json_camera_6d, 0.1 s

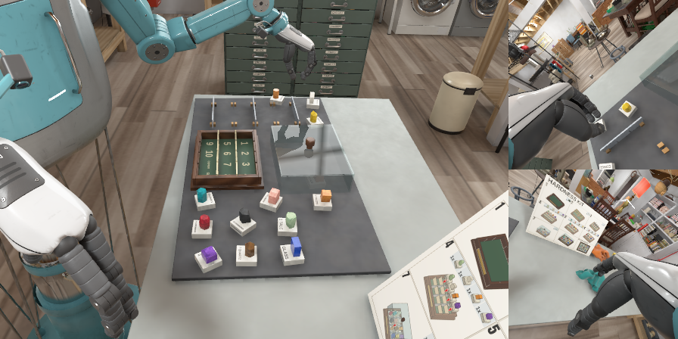R -159 98 339, -2 79 62, 85 34 -40, 96, tips 15 -12 123, 21 106 124, 4 106 125. L 123 -263 1068, 3 79 62, -100 5 -2, 12, tips 15 -33 124, 21 -60 125, 4 -61 125. Base. Camera 584, 2 -79 -62
{"right": {"position": [-0.159, 0.098, 0.339], "rotation": [0.518, -0.517, 0.682, 0.855, 0.336, -0.395], "gripper": 0.096, "thumb": [0.015, -0.012, 0.123], "index": [0.021, 0.106, 0.124], "middle": [0.004, 0.106, 0.125]}, "left": {"position": [0.123, -0.263, 1.068], "rotation": [0.053, 0.615, -0.787, -0.998, 0.055, -0.024], "gripper": 0.012, "thumb": [0.015, -0.033, 0.124], "index": [0.021, -0.060, 0.125], "middle": [0.004, -0.061, 0.125]}, "base": [0.000, 0.000, 0.000]}

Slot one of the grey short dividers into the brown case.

{"right": {"position": [-0.158, 0.098, 0.339], "rotation": [0.518, -0.517, 0.682, 0.855, 0.336, -0.395], "gripper": 0.096, "thumb": [0.015, -0.012, 0.123], "index": [0.021, 0.106, 0.124], "middle": [0.004, 0.106, 0.125]}, "left": {"position": [0.121, -0.228, 1.094], "rotation": [0.053, 0.615, -0.787, -0.998, 0.056, -0.024], "gripper": 0.013, "thumb": [0.015, -0.033, 0.124], "index": [0.021, -0.060, 0.125], "middle": [0.004, -0.061, 0.125]}, "base": [0.000, 0.000, 0.000]}
